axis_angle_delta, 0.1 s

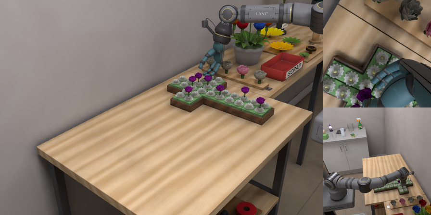R 632 63 90, 23 78 -58, -17 -56 -81, 31, tips 12 18 105, 18 61 106, 3 61 106. Base. Camera -96 1100 647, 58 -64 -49, -75 -67 -1

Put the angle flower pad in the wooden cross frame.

position: -0.6 -2.1 2.5; rotation: 0.68 0.30 0.66 0.1; gripper: 3.1; thumb: 0.0 -0.1 0.0; index: 0.0 0.0 0.0; middle: 0.0 0.0 0.0
base: 0.0 0.0 0.0
